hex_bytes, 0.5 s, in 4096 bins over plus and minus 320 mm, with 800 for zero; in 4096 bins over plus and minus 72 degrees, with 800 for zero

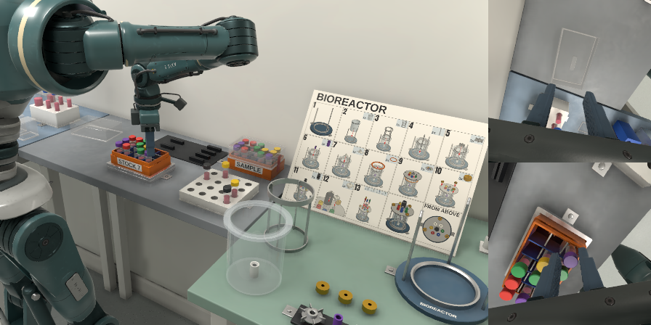R -231 492 1054, -1 100 0, 26 1 -97, 25. L -480 376 1356, 0 100 0, -35 0 -94, 40. Base. Camera 578, 2 44 90, 100 -5 0

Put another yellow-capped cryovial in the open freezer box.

9AF99C799800800800C56800800800800800800A3B800800800
